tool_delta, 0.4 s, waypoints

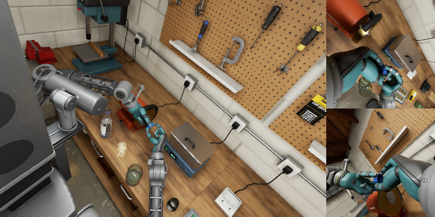R 125 745 599, -61 -4 79, 71 -46 53, 14, tips 15 27 124, 15 67 125, 6 45 63, -11 43 55. L 118 740 605, 69 34 -64, -12 -82 -56, 23, tips 15 -27 124, 23 -65 125, 6 -65 125, -10 -41 58. Base. Camera 1002, 18 70 70, 97 -24 0

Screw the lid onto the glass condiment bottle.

R500500500500500500514t500488500i500511500m500499503r500499503 L500500500500500500485t503471489i498517494m500515494r500498497 B500500500
